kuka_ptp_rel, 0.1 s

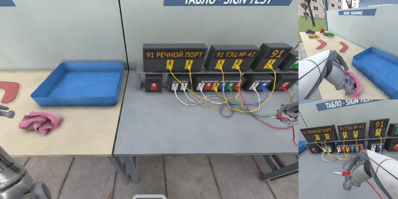R joints -29 67 39 117 101 -62 27, 426 -533 1020, 7 64 -77, 98 -17 -5, 2, tips 17 37 122, 20 61 123, 7 49 67, -11 47 60. L joints 11 23 44 138 23 -108 56, 446 560 1046, 58 -28 -77, -43 -90 0, 15, tips 16 -28 122, 18 -73 124, 7 -47 80, -11 -44 71. Torso joints 734. Base. Head 0 46. Camera 133 -1 1434, 70 0 -72, 0 -100 0

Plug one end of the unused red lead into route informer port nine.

R: PTP_REL {A1 2.00, A2 0.02, A3 -5.66, A4 2.32, A5 -11.22, A6 2.81, A7 12.50}
R: GRIP(0.0)
R: SET_thumb({thumb_x 1.0, thumb_y 2.1, thumb_z -1.0})
R: SET_index({index_x 1.3, index_y -2.0, index_z -1.0})
L: PTP_REL {A1 -0.13, A2 -0.17, A3 -0.04, A4 -0.02, A5 -0.09, A6 0.22, A7 -0.09}
L: GRIP(15.3)
SET_torso({t1 1.4})
